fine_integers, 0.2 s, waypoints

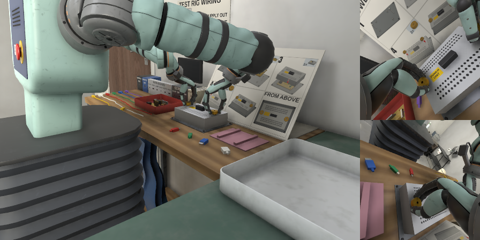R 478 -73 882, 0 -1 -100, -69 72 -1, 16, tips 11 24 104, 21 52 105, 5 53 105. L 480 77 880, -1 1 -100, -100 1 1, 17, tips 12 -24 104, 19 -54 105, 5 -53 105. Base. Camera -141 -713 1144, 56 76 -32, 80 -60 -1
47840,-7336,88155,11708,-29114,122,1644,1053,2363,10400,2083,5218,10541,542,5315,10520,47972,7655,88022,22052,-22332,-174,1678,1236,-2383,10394,1946,-5356,10510,473,-5285,10481,0,0,0

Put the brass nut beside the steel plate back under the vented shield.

47840,-7336,88155,-1383,-31377,61,163,1574,4063,9901,1877,4255,10236,504,4563,10229,47810,7806,88051,10707,-29511,-95,246,1260,-4077,9886,1877,-4587,10313,456,-4528,10203,81,-17,-3
